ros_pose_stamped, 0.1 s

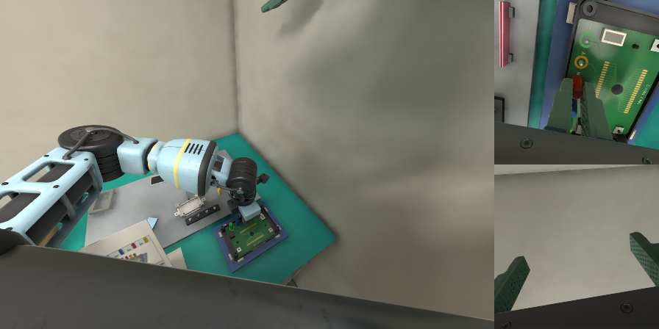R 631 54 1460, 76 56 -33, -17 -33 -93, 110. L 378 56 909, 1 0 -100, -79 -61 0, 11. Base. Camera 125 11 1418, 69 9 -71, 14 -99 0
right_pose: {position: {x: 0.6308, y: 0.0538, z: 1.4599}, orientation: {x: -0.756, y: 0.307, z: -0.302, w: 0.493}}
right_gripper: {position: 0.1100}
left_pose: {position: {x: 0.3784, y: 0.0559, z: 0.9094}, orientation: {x: -0.898, y: 0.441, z: -0.003, w: 0.000}}
left_gripper: {position: 0.0105}
base: {forward: 0.0000, left: 0.0000, turn_left: 0.000}

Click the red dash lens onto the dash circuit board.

right_pose: {position: {x: 0.6319, y: 0.0537, z: 1.4610}, orientation: {x: -0.757, y: 0.307, z: -0.301, w: 0.492}}
left_pose: {position: {x: 0.3783, y: 0.0568, z: 0.9079}, orientation: {x: -0.898, y: 0.440, z: -0.001, w: 0.002}}
left_gripper: {position: 0.0000}
base: {forward: 0.0000, left: -0.0003, turn_left: 0.000}
